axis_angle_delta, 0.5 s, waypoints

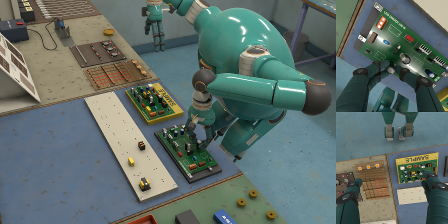R 362 -86 207, 0 0 -100, 0 100 0, 126, tips 0 -75 146, 12 74 147, -12 74 147. L 354 356 48, -3 3 -100, 62 -78 -4, 9, tips 0 13 146, 12 -13 147, -12 -13 147. Base. Camera 802 1104 834, -32 -72 -61, -93 37 5

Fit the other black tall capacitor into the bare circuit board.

right position: 0.0 0.0 0.0
left position: 0.0 -0.1 -0.3; gripper: 0.0; thumb: 0.0 -0.4 -0.1; index: 0.0 0.3 -0.2; middle: 0.0 0.3 0.0
base: 0.0 0.0 0.0
